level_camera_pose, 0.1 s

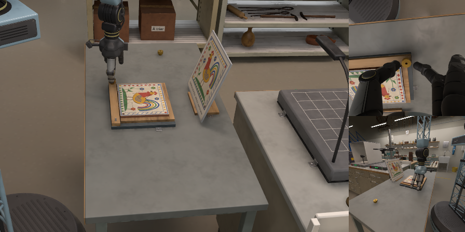R -195 941 1594, 0 100 0, -3 0 100, 33, tips 0 -29 175, 30 114 166, 0 27 178, -30 113 166. Base. Camera 1013, 4 58 81, 100 -7 0
R451735648500600500497500600033t500500500i500500500m500500500r500500500 B500500500

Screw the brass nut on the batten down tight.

R451735648500600500456500590035t500499500i500509493r500510492
